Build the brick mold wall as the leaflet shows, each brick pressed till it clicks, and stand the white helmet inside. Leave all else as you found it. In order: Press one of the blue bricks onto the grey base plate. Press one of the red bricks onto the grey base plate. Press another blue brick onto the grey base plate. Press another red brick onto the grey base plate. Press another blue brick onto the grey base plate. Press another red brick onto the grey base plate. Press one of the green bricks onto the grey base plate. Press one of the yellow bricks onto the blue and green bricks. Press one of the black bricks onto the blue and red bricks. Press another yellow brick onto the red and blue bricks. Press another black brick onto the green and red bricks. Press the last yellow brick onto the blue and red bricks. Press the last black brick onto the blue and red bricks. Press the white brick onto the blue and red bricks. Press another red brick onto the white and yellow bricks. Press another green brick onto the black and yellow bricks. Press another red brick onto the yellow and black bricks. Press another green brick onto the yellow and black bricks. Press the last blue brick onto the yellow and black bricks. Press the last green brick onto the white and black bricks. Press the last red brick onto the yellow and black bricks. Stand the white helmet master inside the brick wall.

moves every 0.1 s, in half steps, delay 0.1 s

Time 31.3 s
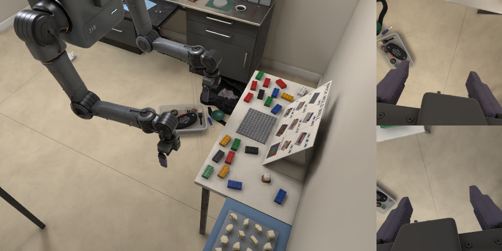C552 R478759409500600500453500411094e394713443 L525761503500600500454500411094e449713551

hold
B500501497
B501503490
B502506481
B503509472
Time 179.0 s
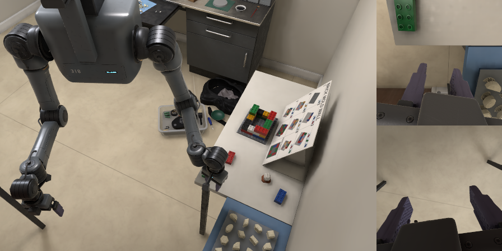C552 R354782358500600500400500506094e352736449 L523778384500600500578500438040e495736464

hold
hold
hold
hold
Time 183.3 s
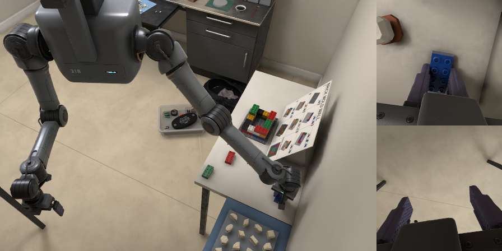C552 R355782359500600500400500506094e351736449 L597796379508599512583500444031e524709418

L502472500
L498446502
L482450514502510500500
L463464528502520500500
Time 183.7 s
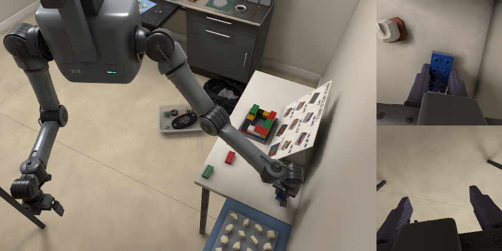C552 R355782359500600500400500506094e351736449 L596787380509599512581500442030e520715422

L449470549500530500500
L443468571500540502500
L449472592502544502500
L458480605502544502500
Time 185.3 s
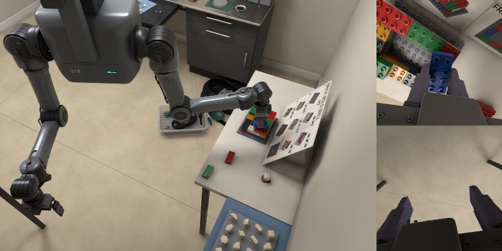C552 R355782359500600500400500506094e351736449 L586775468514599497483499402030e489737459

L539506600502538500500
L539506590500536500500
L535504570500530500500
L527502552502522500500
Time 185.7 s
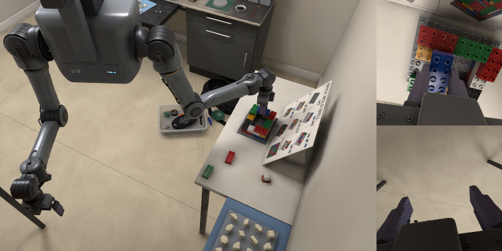C552 R355782359500600500400500506094e351736449 L595777490513599492454499411030e505733461

L513502526502512500500
L504502507
hold
L500500500
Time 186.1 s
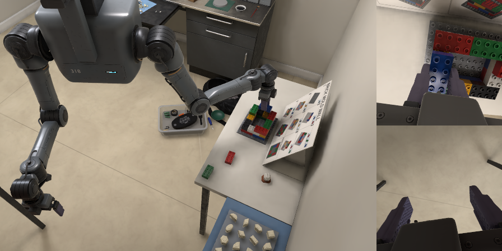C552 R355782359500600500400500506094e351736449 L597777494512599492449500414030e507731462

hold
L500506500
L498514500
L498516500
L500514500500500498500
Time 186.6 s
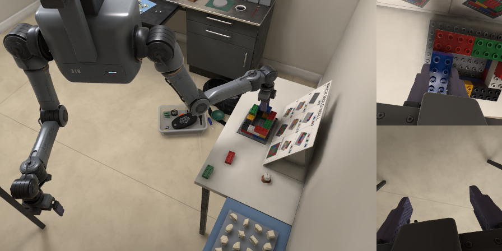C552 R355782359500600500400500506094e351736449 L597779494512599493449500414030e507732463

L500508500
hold
hold
hold
L500510500
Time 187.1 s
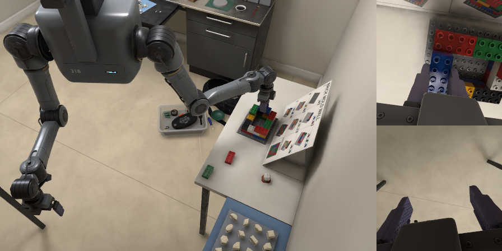C552 R355782359500600500400500506094e351736449 L597780494513599492449500414030e506732462

L500518500
L500518500
L500514500
L500508500
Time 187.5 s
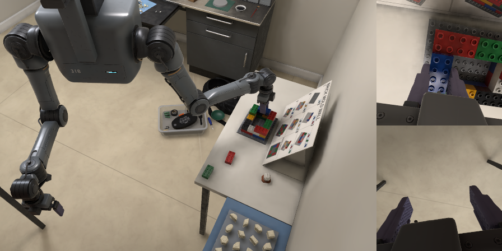C552 R355782359500600500400500506094e351736449 L597784494513599492449500414030e506732462

hold
hold
L496516499
L494526499500500502500
L491526498
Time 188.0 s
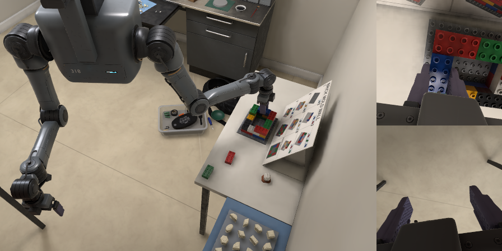C552 R355782359500600500400500506094e351736449 L597784494513599492449500414030e506732462

L491522498
hold
hold
L496510499
L500502500500500500510
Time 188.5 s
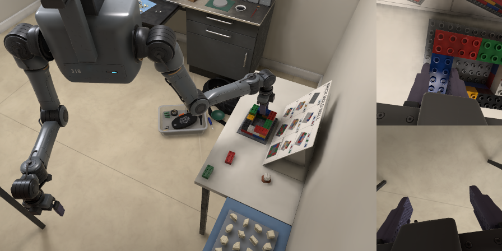C552 R355782359500600500400500506094e351736449 L597785494513599493449500414030e506732462

L500500500
hold
hold
hold
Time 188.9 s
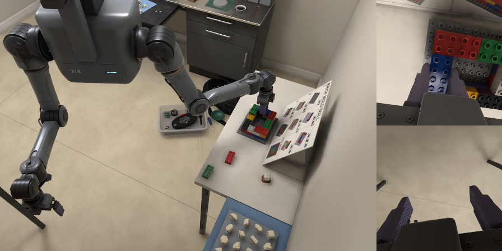C552 R355782359500600500400500506094e351737449 L597785494513599493449500414035e506732462

L500498500
L500494500
L500474500
L500458500
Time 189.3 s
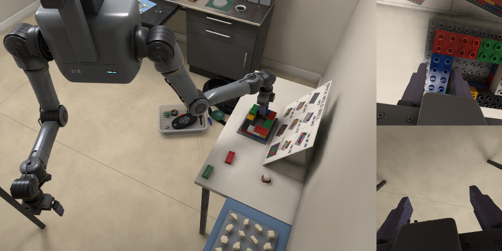C552 R355782359500600500400500506094e351736449 L597783494513599493449500414040e506732462

L502468500
hold
hold
L500500500
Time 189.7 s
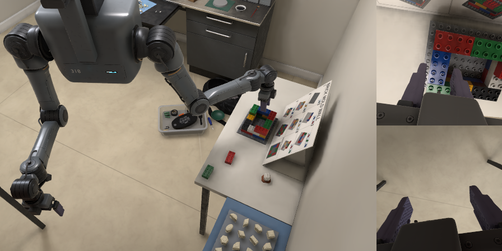C552 R355782359500600500400500506094e351736449 L597778494513599493449500414040e507732462

L500498502
R500490500e500490500 L500490502e502490500
R500474500e500474500 L500476500e502474500
R500460500e500462500 L500460498e500462500
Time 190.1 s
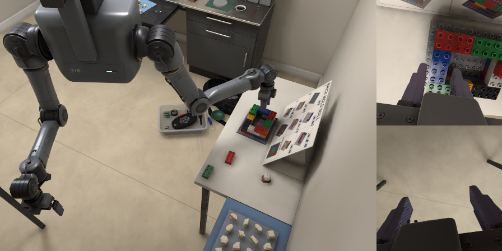C552 R355780359500600500400500506094e351736449 L597776494513599493449500414040e507731462

R500452500e500458500 L500450498e500458500
R500450500e500458498 L500450500e502458500
R500456500e500460498 L500458500e502460500
R500460500e500460500 L500462500e500460500
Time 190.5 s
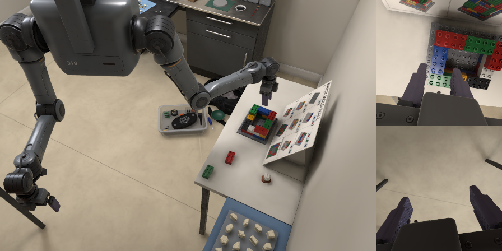C552 R355770359500600500400500506094e351727449 L597765494513599493449500414040e507722462

R500462500e500460500 L500462500e500460500
R500468500e500460502 L500468500e498460500
R500484500e500470502 L500482500e498470500
hold
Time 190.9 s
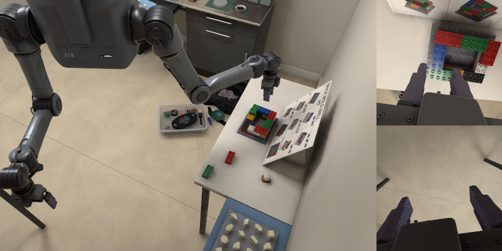C552 R355762359500600500400500506094e351718449 L597758494513599493449500414040e507713462

hold
hold
hold
L500500500
hold
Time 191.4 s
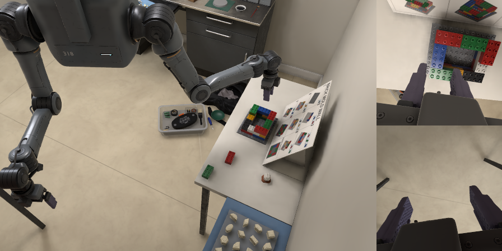C552 R355762359500600500400500506094e351717449 L597758494513599493449500414040e507712462

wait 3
Le506498507
Le508496509
Le513494512
Le517492513
Le524488516
Le532486518
hold
L483502485500508500500e517494515
L464506463498518500500e479510466
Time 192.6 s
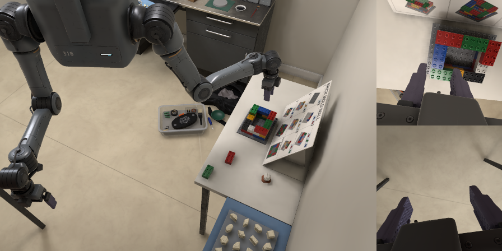C552 R355762359500600500400500506094e351717449 L597758494513599493449501414040e510710464

L445512442498530502500e433530440
L429516425501540504500e425530522
L423518416503544504500e422522549
L398522392504556501500
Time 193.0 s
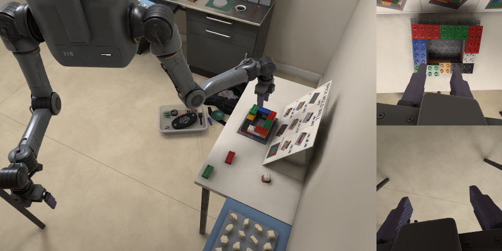C552 R354762358500600500400500506094e351717449 L589760485509599491435499424040e501714457

L358538356504570501500
L340546339502576502500
L356542354503570504500
L399530398503554504500
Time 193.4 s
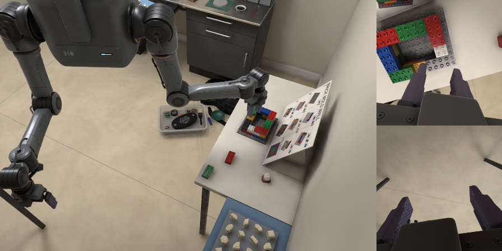C552 R355762359500600500400500506094e351717449 L566765460504600492409500459040e476718463

L426522419504548501500
L422528416504546501500
L419532415502546502500e455494519
L423530416502546502500e475494528
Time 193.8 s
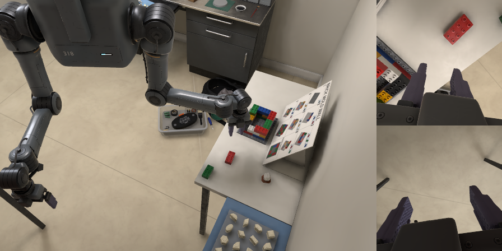C552 R355762359500600500400500506094e351716449 L550770444501600495401501489040e464718464

L423530416504546501500e489496527
L422532416504546499500e496496519
L425532422504542499500e496498509
L432530426502538500500e496498501
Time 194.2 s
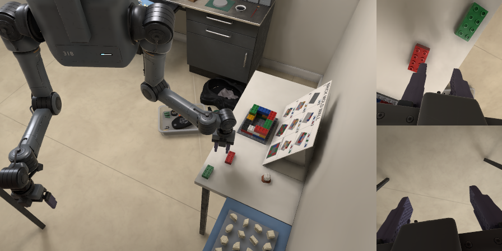C552 R355762359500600500400500506094e351716449 L533777426500600498403500525040e461717470

L445524440502532500500e498500498
L458518454502526500500
L477510476500514500500
hold
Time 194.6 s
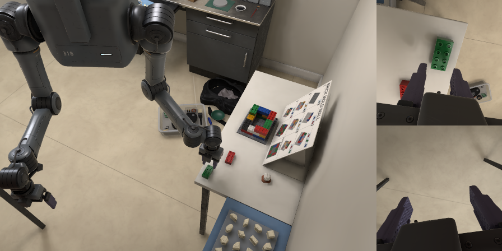C552 R355762359500600500400500506094e351716449 L520783412500600500412500548040e461716471

L500500498
hold
L500500498502500500500
L500514498511500494500
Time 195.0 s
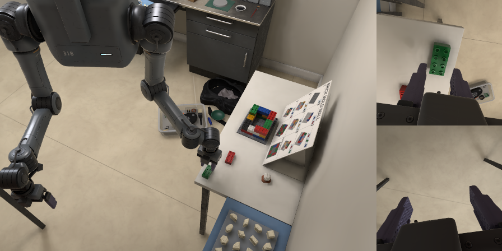C552 R355762359500600500400500506094e351716449 L519784411500600500413500550040e461717471

L502532498524500487500
L502544502522500487500
L503546504
L496538501
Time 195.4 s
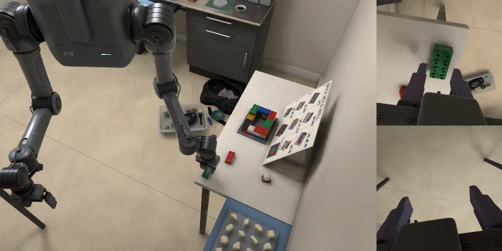C552 R355762359500600500400500506094e351716449 L520789411508599513413501550040e473717473

L496526501500500502460
L502512502500500500500
hold
hold
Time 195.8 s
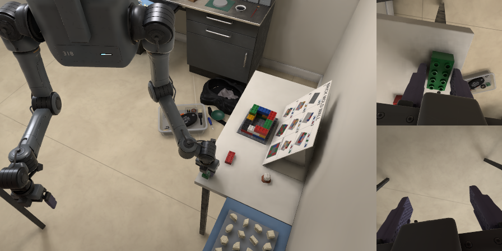C552 R355762359500600500400500506094e351716449 L520796411507599513413500550040e467717469

hold
hold
L500498500
L500476500
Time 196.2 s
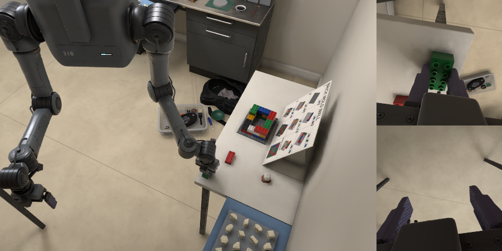C552 R355762359500600500400500506094e351716449 L519796411507599513413500550030e467717469

L502448500
L515452513500490500500
L529472533500476502500
L543480550500462502500
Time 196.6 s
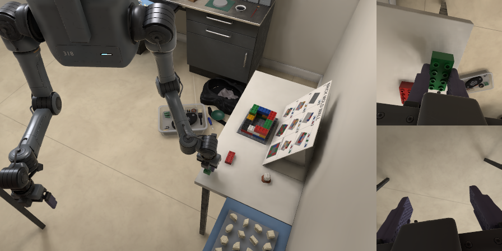C552 R355762359500600500400500506094e351716449 L523787414506599513409500542030e476717475

L558478566500452500500
L569476576500444500500e525496511
L571476579502440500500e525496511
L575478578502440500500e522496510
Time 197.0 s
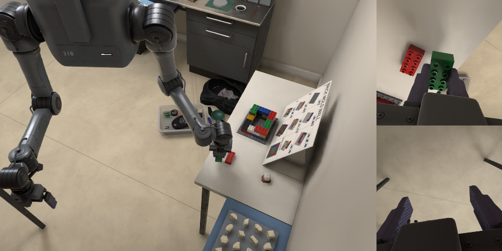C552 R355762359500600500400500506094e351716449 L537781430500599514400500502030e479716478

L574480581502440500500
L573482579500440500500
L573486579500440500500e527500490
L573488579502440500500e534498485
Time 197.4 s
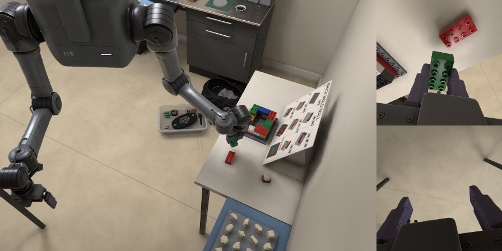C552 R355762359500600500400500506094e351717449 L553778448493599513410499457030e485716477

L573490579502440500500e543496483
L571494575502442498500e544496477
L563498569500448498500
L552500557500458500500
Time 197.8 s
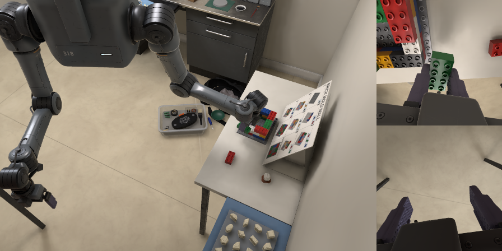C552 R355762359500600500400500506094e351716449 L568776464488599509437499423030e495715472

L541502541502468500500
L523502522502482500500
L506502509
hold
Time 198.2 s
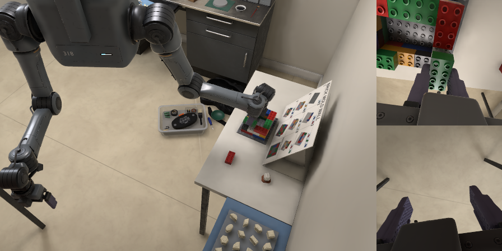C552 R355762359500600500400500506094e351716449 L574777470487599507450500414030e501713470

hold
L500508500
L498518500
L498526498
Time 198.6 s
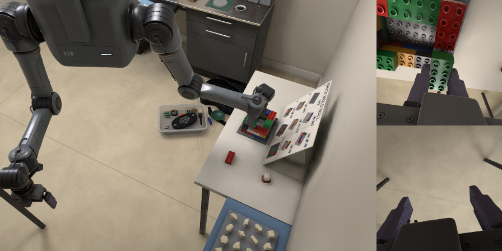C552 R355762359500600500400500506094e351716449 L574779470487599507449500414030e500714467

L500530498
L502524498
L500518500
hold
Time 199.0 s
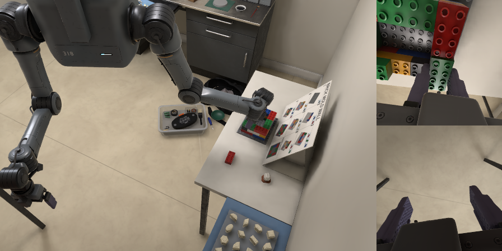C552 R355762359500600500400500506094e351716449 L574783470487599507450500414030e500714462

hold
L499506504500500500500
L499504506
hold
L498506502
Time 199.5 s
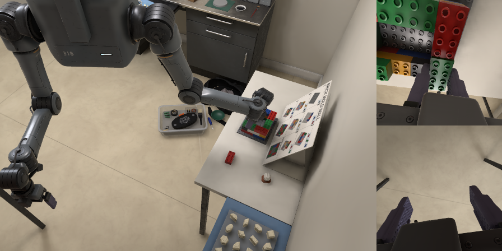C552 R355762359500600500400500506094e351716449 L574783470487599507449500414030e501714462

L498506500
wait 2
L496516499
L494526499
L494526499500500498500
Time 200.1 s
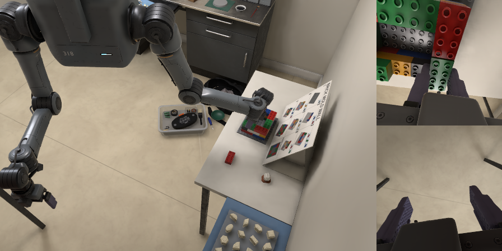C552 R355762359500600500400500506094e351716449 L574784470487599507449500414030e501714462

L492522500
hold
hold
L496510499
L500502500500500500510
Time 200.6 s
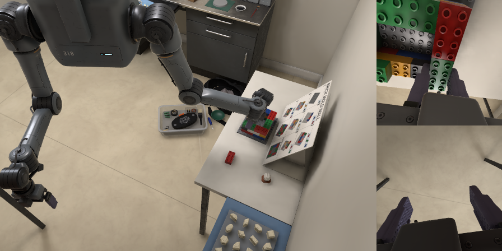C552 R355762359500600500400500506094e351717449 L574785470487599508449500414030e501714461

L500500500
R500498500
hold
L500494500
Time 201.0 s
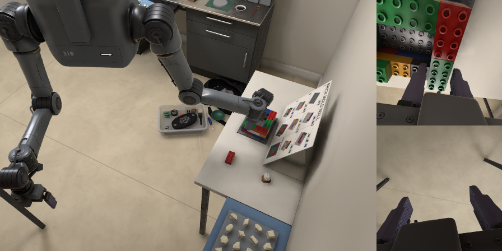C552 R355762359500600500400500506094e351717449 L574785470487599507449500414040e501714461

L502478500
L500464498500502500500
L491470487500514498500
L480486473498528498500
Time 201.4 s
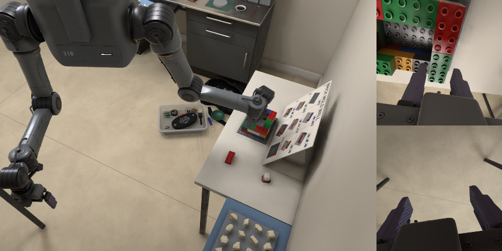C552 R355762359500600500400500506094e351716449 L574779470488599508448500415040e500714466

L470492455495544497500
L465492448495556497500
L461496441495562497500e450510506
L460502437495566495500e448510496
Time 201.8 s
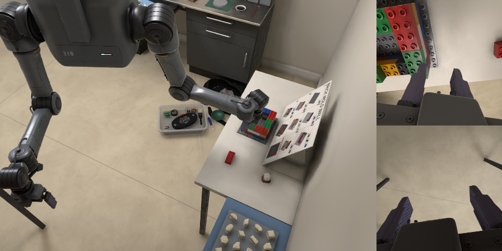C552 R355762359500600500400500506094e351716449 L567777460493599509421500439040e491716469

L458506435493568497500
L456510436494566499500
L458512435494566499500
L458516435492566500500
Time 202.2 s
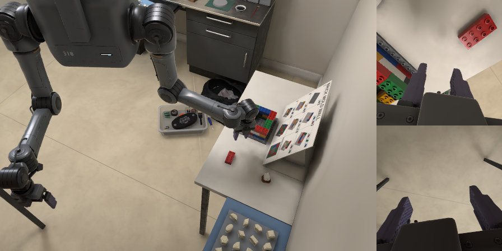C552 R355762359500600500400500506094e351717449 L558779446499600506401500486040e480718468

L459518439492562500500
L462518445494556499500
L470516455494546501500
L479512468496532501500
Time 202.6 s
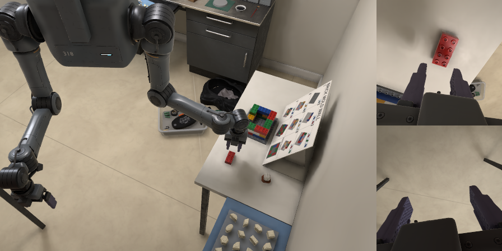C552 R355762359500600500400500506094e351717449 L549783432500600501406500535040e468718462

L489506484498516500500
hold
L502500500500500500500
hold
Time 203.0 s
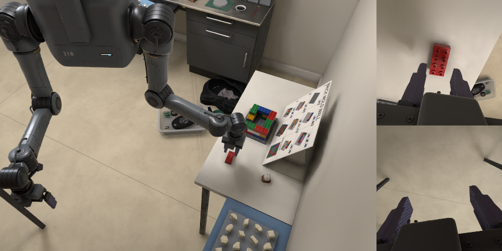C552 R355762359500600500400500506094e351717449 L547783430500600500409500541040e466718461

L500506500
L501538504
L501566504
L498558500e497498454
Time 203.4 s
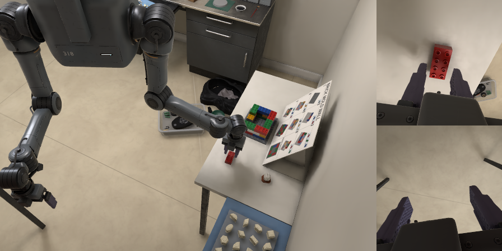C552 R355762359500600500400500506094e351717449 L548789430500600500409500541040e466718459

L498536498500500500460
L500516500
hold
hold
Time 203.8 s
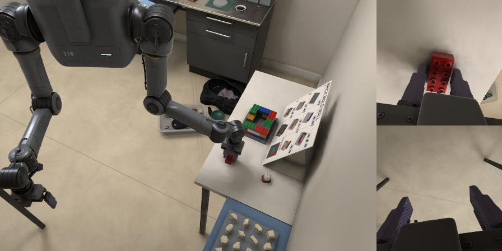C552 R355762359500600500400500506094e351717449 L547796430500600500409500541040e466718452

hold
hold
L500496500
L500472500
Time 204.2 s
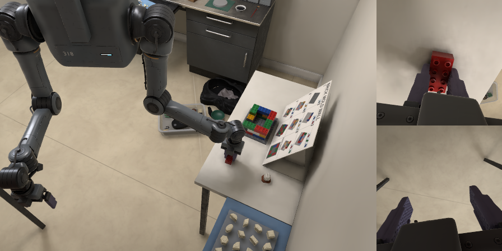C552 R355762359500600500400500506094e351717449 L547796430500600500409500541030e466718452

L503448504
L510450520500502500500
L523464542
L538464564500504500500
